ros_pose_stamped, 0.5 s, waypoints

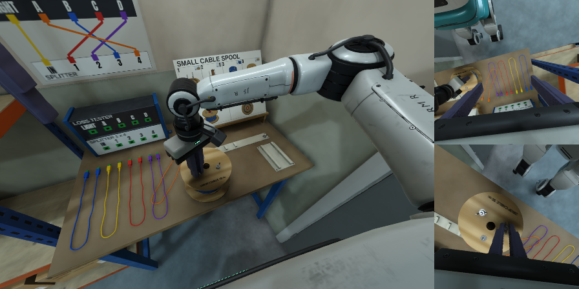R 421 -33 118, 0 0 -100, -51 86 0, 13. L 380 231 405, 0 0 -100, 0 100 0, 128. Base. Camera 147 -22 518, 67 -19 -72, -28 -96 0
right_pose: {position: {x: 0.4209, y: -0.0330, z: 0.1179}, orientation: {x: -0.262, y: 0.965, z: 0.000, w: 0.001}}
right_gripper: {position: 0.0129}
left_pose: {position: {x: 0.3799, y: 0.2308, z: 0.4045}, orientation: {x: 0.000, y: 1.000, z: 0.000, w: 0.000}}
left_gripper: {position: 0.1280}
base: {forward: 0.0000, left: 0.0000, turn_left: 0.000}

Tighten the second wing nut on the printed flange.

right_pose: {position: {x: 0.4209, y: -0.0330, z: 0.1169}, orientation: {x: 0.191, y: 0.982, z: -0.001, w: 0.001}}
right_gripper: {position: 0.0000}
base: {forward: -0.0002, left: 0.0000, turn_left: 0.000}
